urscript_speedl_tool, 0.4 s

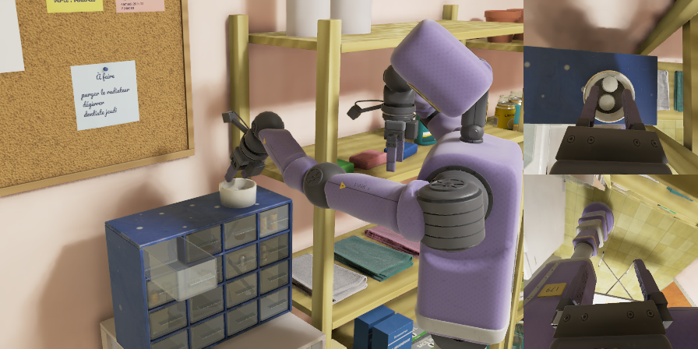R 281 358 1180, 0 100 0, 41 0 91, 68. L -59 409 1251, -39 75 53, 81 0 58, 34. Camera 779, 0 31 95, 100 1 0

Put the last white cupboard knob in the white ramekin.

speedl(in_tool([0.000, 0.000, 0.000, 0.00, 0.00, 0.00]), a=5) # right
rq_move(0) # right
speedl(in_tool([0.010, 0.000, -0.020, 0.00, 0.00, 0.00]), a=5) # left
rq_move(126) # left
